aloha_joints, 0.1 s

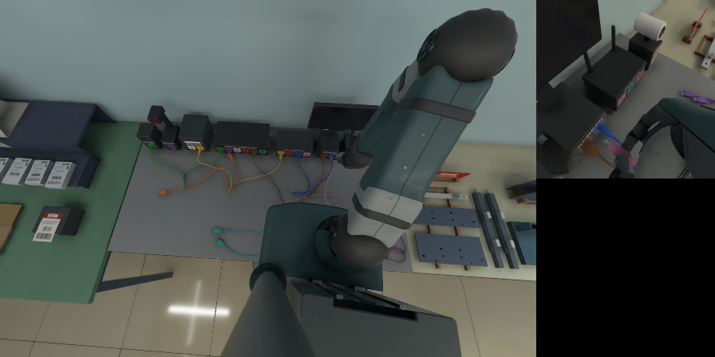R joints 11 39 143 -23 78, 420 -33 130, 28 55 -79, 21 -84 -50, 0, tips 18 35 106, 19 55 108, 6 45 63. Torso joints 778. Base. Head 9 69. Camera -5 181 903, 36 5 -93, 15 -99 0
[0.192, 0.677, 2.496, -0.400, 1.364, 0.00, 0.018, 0.035, 0.106, 0.019, 0.055, 0.108, 0.006, 0.045, 0.063, 0.778, 0.000, 0.000, 0.000, 0.149, 1.200]

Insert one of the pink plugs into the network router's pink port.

[0.261, 0.756, 2.486, -0.508, 1.363, 0.00, 0.019, 0.047, 0.100, 0.022, 0.042, 0.099, 0.006, 0.044, 0.063, 0.778, 0.000, 0.000, 0.000, 0.149, 1.200]
